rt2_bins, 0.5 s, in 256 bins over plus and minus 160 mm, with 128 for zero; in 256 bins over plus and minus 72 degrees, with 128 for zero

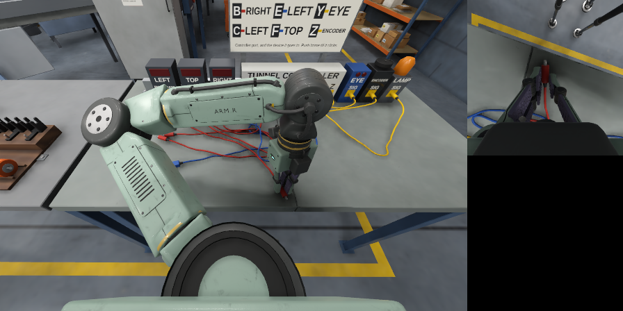R 447 -127 29, -13 -4 -99, -31 95 0, 13. Base. Head 0 52. Camera 232 0 428, 62 0 -78, 0 -100 0

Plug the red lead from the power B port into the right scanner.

0 142 137 209 128 129 170 255 128 128 128 128 128
